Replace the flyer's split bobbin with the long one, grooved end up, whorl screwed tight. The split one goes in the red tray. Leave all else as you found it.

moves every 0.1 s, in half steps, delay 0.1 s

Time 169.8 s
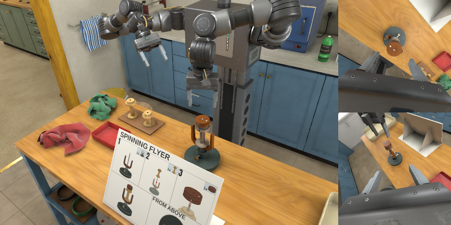C536 R479629520537565434409511460076e413610603 L521646464500600500402500519080e582561467

R505544481531522515500e532412438
R505542483529522515500e539416434
R505542483527522516500e547418433
R505540483525522516500e554422434 L500500500
R504534485521520515500e551432444
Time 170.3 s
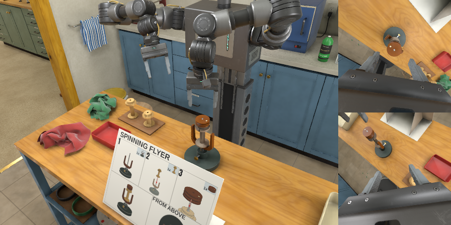C536 R480641515515584448402506481076e422589586 L521646463500600500402500519080e582561467

R502524489516514511500e544448460
R501512496509508505500e525472479
hold
R498500502500500500500
hold
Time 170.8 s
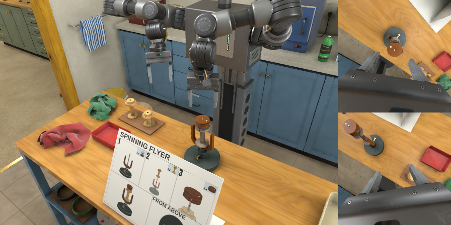C536 R481646512503591458400500493076e431578578 L521646463500600500402500519080e582561467

hold
hold
hold
R502500500 L502500500
hold
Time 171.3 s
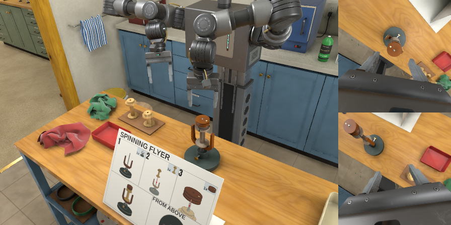C536 R481646512503591458400500493076e431578578 L521646463500600500402500519080e582561467

hold
L500520500500500500494
L502540500
L502556500
L500560498
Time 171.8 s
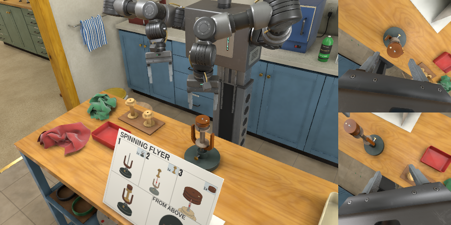C536 R481646512503591458400500493076e431578578 L522650463500600500402500519074e582563466

L500560500
L500552500
L500544500
L500538502
L500522502
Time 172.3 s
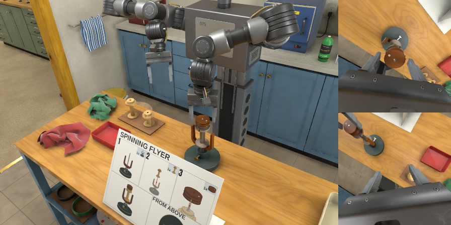C536 R481646512503591458400500493076e431578578 L522665463500600500402500519074e579572461

L500508500500502500500
hold
L500500500500500500460
L500500500500500500460
L500500500500500500460
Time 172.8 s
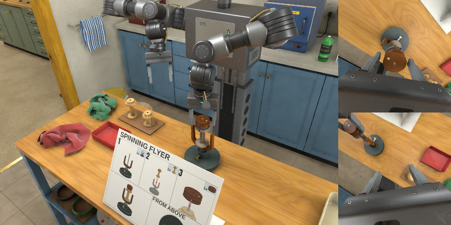C536 R481646512503591458400500493076e431578578 L522668463500600500402500520074e579574461

L500500500500500500460
L502500500500500500490
L502500500500500500490
L502500500500500500490
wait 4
L502500500500450500500
L502500500500400500500
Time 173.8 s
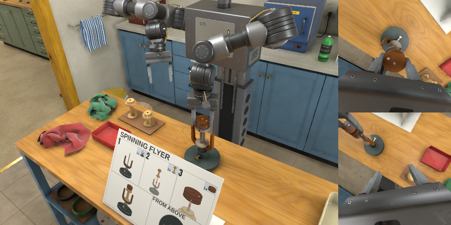C536 R481646512503591458400500493076e431578578 L522668463500600500402500520055e579574461

L502498500500374500500
L500498500500374500500
L500498500500374500500e503514493
L500498500500376500500e502506498
L500498500500376500500e500496502
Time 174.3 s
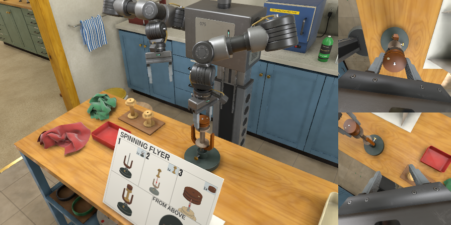C536 R481646512503591458400500492076e431578578 L522668463500600500431500427055e580578458

L500498500500374500500
L500498500500374500500e500498500
L500498500500376500500e500494502
L500498500500376500500
L500498500500374500500e500496502
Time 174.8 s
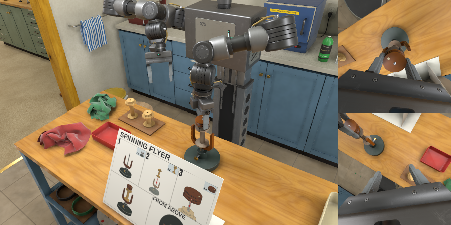C536 R481646512503591458400500493076e431578578 L522668463500600500535500406055e580578458

L500498498500374500500e499492504
L500498498500376500500
L500498498500374500500e500498500
L502498498500374500500e500494502
L502498498500374500500
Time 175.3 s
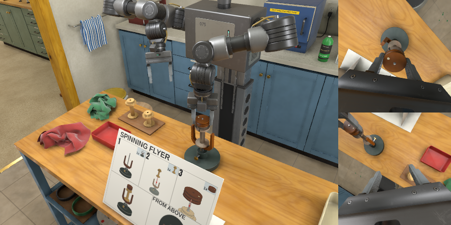C536 R481646512503591458400500493076e431578578 L522667463500600500600500491055e580579458

L502498498500374500500e500496502
R502498500 L502498498500374500500
L502498498500376500500e500504498
L502498498500376500500e500494502
L502498500500374500500e500494502
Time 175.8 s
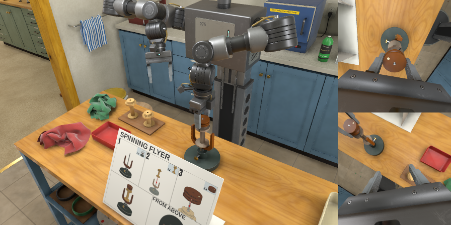C536 R481646512503591458400500493076e431578578 L521667463500600500551500586055e580579458

L502498500500376500500e502500500
L502498500500376500500e502494502
L502498500500374500500
L502498500500382500500e504504497
L502498500500424500500
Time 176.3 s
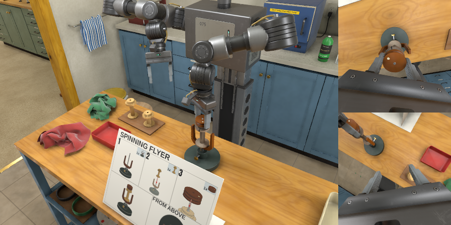C536 R481646512503591458400500492076e431578578 L521667463500600500445500583055e580579458

L502498500500470500500
hold
hold
L502498500500552500511
L502498500500602500500
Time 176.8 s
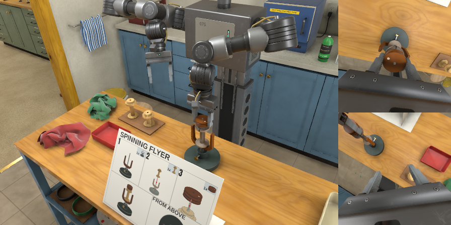C536 R481646512503591458400500493076e431578578 L521667463500600500420500559055e580579458

L502498500500624500500e499480508
L502498502500626500500
L500500502500626500500
L500500502500626500500e496478511
L500500500500626500500
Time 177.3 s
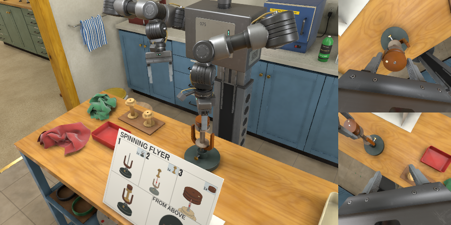C536 R481646512503591458400500492076e431578578 L522667463500600500508500600066e579576460

L500500500500624500500
L500500500500624500500e496480513
L500498500500626500500e499490506
L500498502500626500500
L500500500500624500500
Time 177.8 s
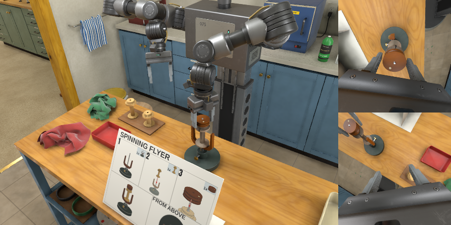C536 R481646512503591458400500492076e431578578 L522667463500600500593500535066e578571462

L500500500500624500500e502502498
L500500500500624500500
L500500500500624500500e504502497
L500500500500624502500
L500500502500626500500e504502497
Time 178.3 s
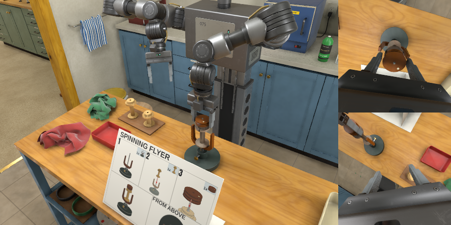C536 R481646512503591458400500493076e431578578 L522667463500600500573500431066e578571462

L500500500498626500500e502504498
L500500500500624500500
L500500500500624500500e502502498
L500498500500624500500
L502500500500626500500e500498500
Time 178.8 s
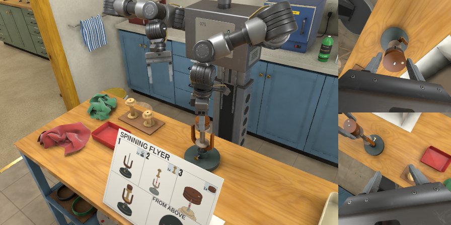C536 R481646512503591458400500493076e431578578 L522667463500600500470500405066e578571462

L500500502500626500500e502502500
L500500502500608500460
L500500500500524500460
L500498500500434500460
L500500500500386500460
